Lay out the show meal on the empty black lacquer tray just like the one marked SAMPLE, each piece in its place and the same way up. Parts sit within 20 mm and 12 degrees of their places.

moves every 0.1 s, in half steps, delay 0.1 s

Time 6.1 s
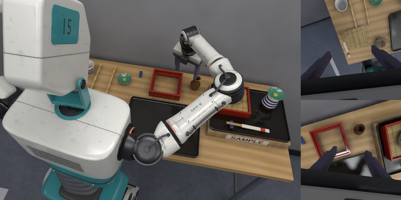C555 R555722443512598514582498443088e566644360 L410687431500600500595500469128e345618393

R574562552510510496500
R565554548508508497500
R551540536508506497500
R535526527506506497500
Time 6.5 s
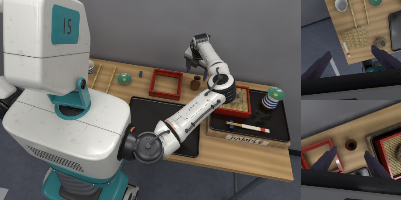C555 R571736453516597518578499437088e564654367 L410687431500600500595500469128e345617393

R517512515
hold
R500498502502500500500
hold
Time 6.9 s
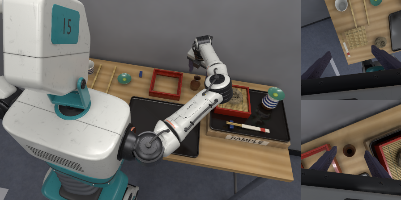C555 R574738456517597519577500436088e563657369 L410687431500600500595500468128e345617393

hold
hold
R498520500
R496544501
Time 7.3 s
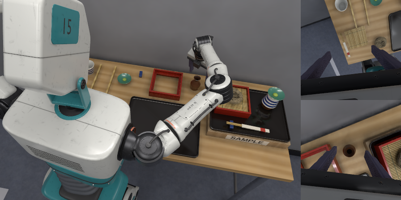C555 R574740456517597520577500436088e563658369 L410687431500600500595500469128e345617393

R496564503
R498572502
R498562500
R498546500
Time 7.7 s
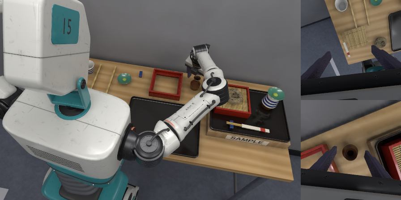C555 R573754456517597519576500436088e562665371 L410687431500600500595500468128e345617393

R500532500
R500524500502500500460
R500514502502500500460
R500508500500500500460
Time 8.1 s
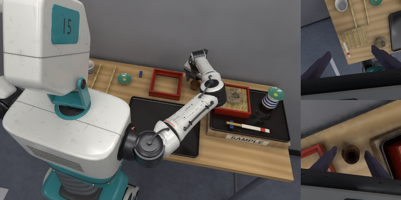C555 R573760456517596520576500436088e561668372 L410687431500600500595500468128e345617393

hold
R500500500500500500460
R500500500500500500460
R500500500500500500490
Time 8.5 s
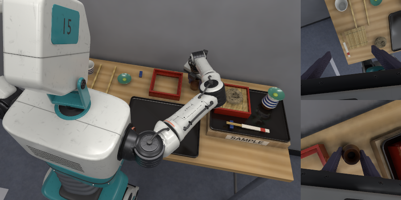C555 R573760456517597520577500436055e561669372 L410687431500600500595500468128e345617393

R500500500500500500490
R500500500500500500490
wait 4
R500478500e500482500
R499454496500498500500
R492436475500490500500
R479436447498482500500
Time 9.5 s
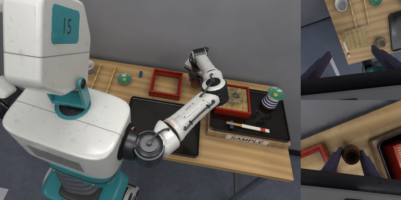C555 R572752454516596521579500438056e564662368 L410687431500600500595500469128e345617393

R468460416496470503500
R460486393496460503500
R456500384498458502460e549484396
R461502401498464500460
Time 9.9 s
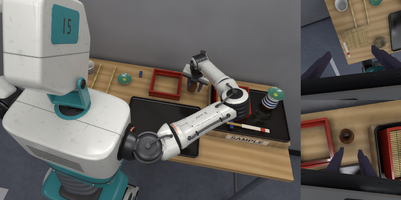C555 R564746432510597524592500462045e576656348 L410687431500600500595500468128e345618393

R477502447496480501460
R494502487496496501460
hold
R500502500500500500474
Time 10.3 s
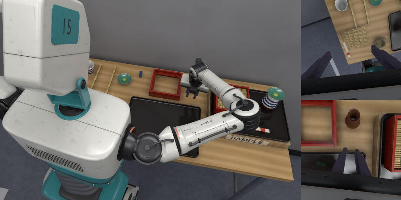C555 R561746426508597523595500469015e578656342 L410687431500600500595500469128e345618393

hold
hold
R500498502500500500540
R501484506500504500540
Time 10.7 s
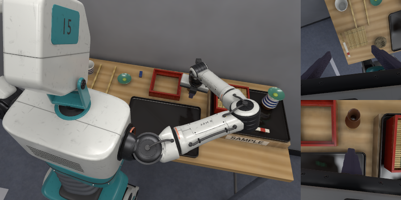C555 R561746426508597524595500469000e578656342 L410687431500600500595500469128e345617393

R505470517500512500540
R513466540498528500540
R519468564498544500540
R524470579500552500540
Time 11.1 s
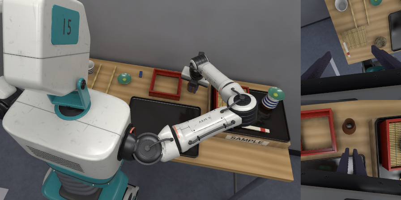C555 R564739434512597521587500450034e574653350 L410687431500600500595500469128e345617393

R525470585502556500540
R523478577502552498535
R519494562502542498500
R510514537504524497500
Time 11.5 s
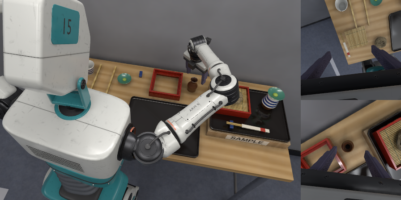C555 R569735451519597515562500421088e563654368 L410687431500600500595500469128e345617393

R506524513504508497500
R504518501
hold
R500502500500500500500
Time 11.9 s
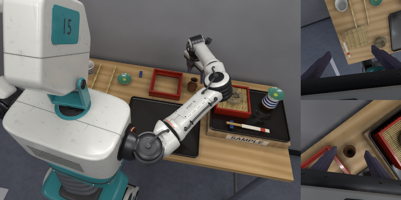C555 R570738453521597515559500419088e562655370 L410687431500600500595500468128e345617393

hold
hold
R498520498e497500505
R496544499
R496562501
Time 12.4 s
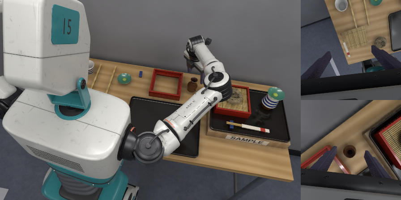C555 R569740452521597515558500419088e562655370 L410687431500600500595500469128e345617393

R498572500
R500562500
R500546500
R500532500
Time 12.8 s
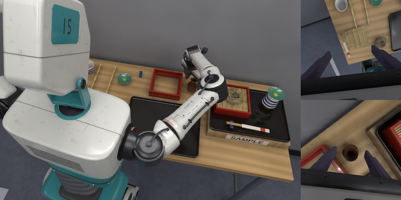C555 R569754453521597515558500419088e561662372 L410687431500600500595500469128e345617393

R500524500500500500460
R500516500500500500460
R500506500500500500460
R500502500
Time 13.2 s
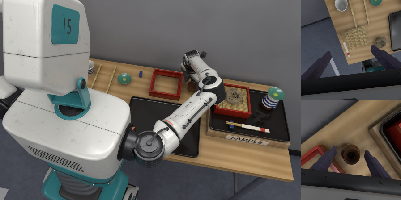C555 R569760453521597515559500419088e560666373 L410687431500600500595500469128e345617393

R500500500500500500460
R500500500500500500460
R500500500500500500490
R500500500500500500490
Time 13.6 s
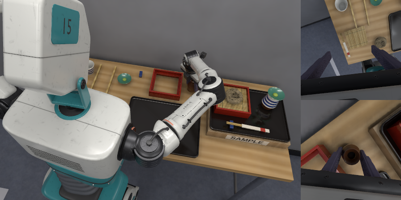C555 R569760453521597515559500419054e560666373 L410687431500600500595500469128e345617393

R500500500500500500490
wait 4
R500478500
R499456496
R495434481500508500500
R487426460498518502500
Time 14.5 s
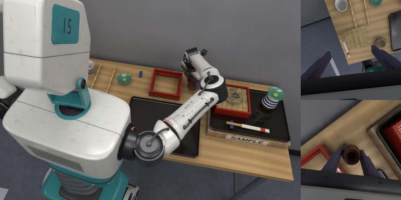C555 R569754452521597515558500418054e561663372 L410687431500600500595500469128e345617393

R477448427498532502500
R468480396498546502500
R466496380498552502500e537484441
R466498380498552502500e533492444
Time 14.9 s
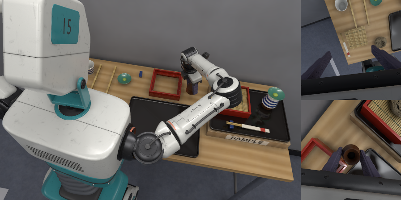C555 R563745434523597509533501406054e567653362 L410687431500600500595500469128e345617393

R464500380498552500500
R464504382498552498500
R471520399498544498500e519522466
R479536424498534498500e515532479
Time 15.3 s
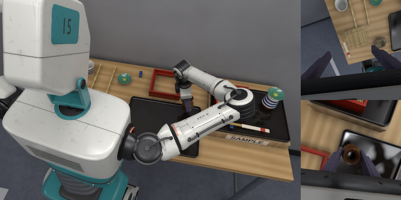C555 R555745408525597500495501400054e574652350 L410687431500600500595500468128e345617393

R489544457498520498500
R495538485
R497522496
hold
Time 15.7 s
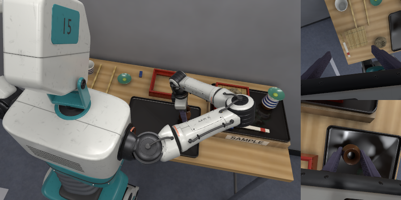C555 R553754400526596496483500401054e576658348 L410687431500600500595500469128e345617393

hold
hold
R500510500
R500522500
R500524500
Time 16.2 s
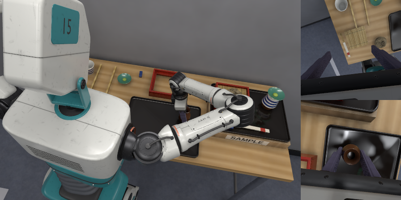C555 R553756400526596496483500401054e576659348 L410687431500600500595500469128e345617393

R500518500500500502522
R498510500
hold
hold
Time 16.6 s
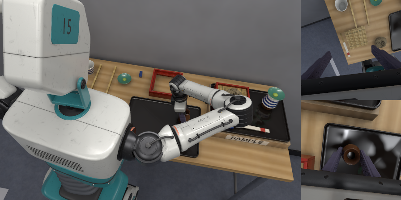C555 R553759400525597496483500401054e576660349 L410687431500600500595500468128e345617393

hold
R500500500
hold
hold
R500478500
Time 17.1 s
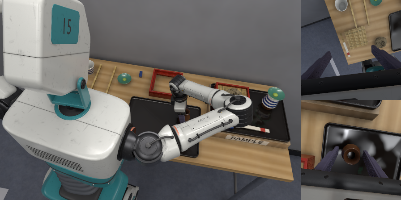C555 R553759400525597496483500401076e576660349 L410687431500600500595500468128e345617393

R500454500
R498430502500498500500
R493412509498494500474
R479412532495478505500
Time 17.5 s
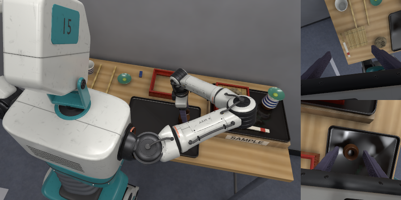C555 R552744401525597496485500401076e576655345 L410687431500600500595500468128e345617393

R463428557491458510500e476462537
R452466575488444510500
R445502584488438512500
R444522587490436514500
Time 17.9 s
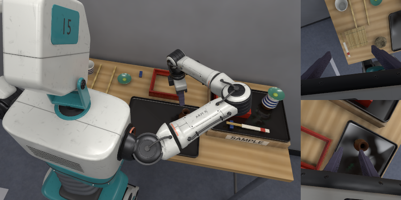C555 R544735414520598496519493402050e572650353 L410687431500600500595500469128e345617393

R444528587492436514500
R444532587494434511500
R444532589498434511500
R444530589498434512500
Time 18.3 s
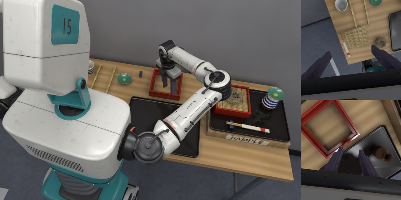C555 R529742436510599498569491428050e558657374 L410687431500600500595500469128e345617393

R446530586498434512500
R449530582500438510500
R454526575502444510500
R463520559503456508500
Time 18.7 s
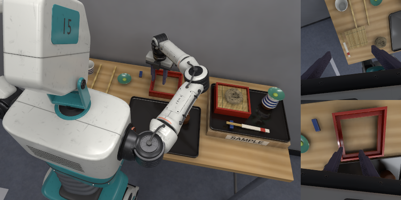C555 R518748453502600498595498468050e543666386 L410687431500600500595500469128e345617393

R476516541505468503500
R490508522504484501500
R497502509
hold
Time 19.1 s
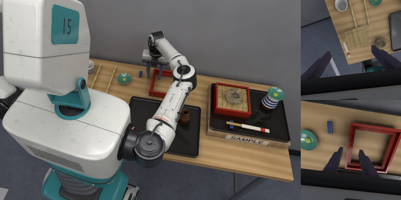C555 R514750459500600500598500482050e538669389 L410687431500600500595500468128e345617393

R502502500500500500500
hold
hold
R498520502
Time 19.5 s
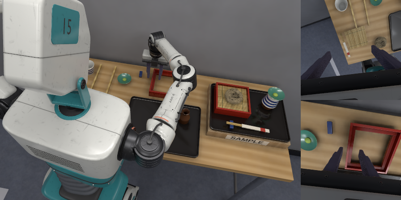C555 R514750459500600500598500482050e538669389 L410687431500600500595500468128e345617393

R498538502
R498544500500498500500
R498538502
R498530500
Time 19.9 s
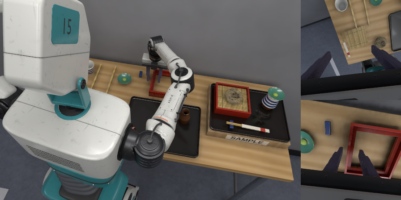C555 R514759459500600500599500483050e536674390 L410687431500600500595500469128e345617393

R498522500502500500460
R500516500500500500460
R502508500500500500460
hold
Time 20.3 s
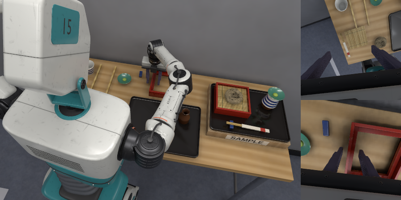C555 R514762459500600500599500483050e535676390 L410687431500600500595500469128e345617393

R500500500500500498460
R500500502500500498479
R500500500500500500500
hold
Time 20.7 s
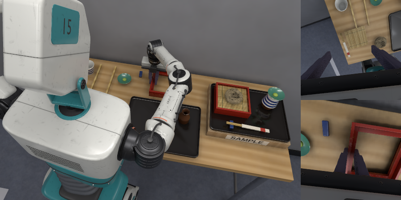C555 R514762459500600500599500483019e535676390 L410687431500600500595500469128e345617393

hold
R502478500
R499458496
R488446476
